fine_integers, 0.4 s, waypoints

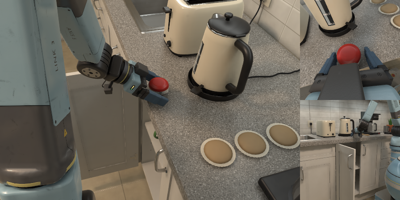R 470 370 939, 81 -12 -58, -15 -99 0, 87. Camera 246 -204 1489, 23 68 -69, 96 -29 3
47044,37045,93925,27197,-2051,14110,8700

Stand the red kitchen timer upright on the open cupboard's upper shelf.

47006,37040,93961,27170,-2053,14181,4700
